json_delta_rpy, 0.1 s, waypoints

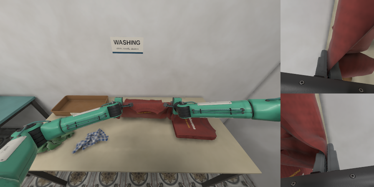R 676 -252 1095, 85 -2 -53, 53 -1 85, 3. L 682 149 1092, 84 1 -54, -54 1 -84, 3. Base. Head 0 38. Camera 143 -1 1609, 79 0 -62, 0 -100 0

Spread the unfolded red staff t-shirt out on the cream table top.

{"right": {"position": {"x": -14.8, "y": -0.3, "z": -12.2}, "rotation": {"roll": -0.2, "pitch": -3.6, "yaw": -0.1}, "grip": 0.00}, "left": {"position": {"x": -14.9, "y": 0.1, "z": -12.5}, "rotation": {"roll": 0.0, "pitch": -1.5, "yaw": 0.0}, "grip": 0.01}, "base": {"forward": -0.2, "left": -0.2, "turn_left": 0.0}, "head": {"pan": 0.0, "tilt": -0.1}}
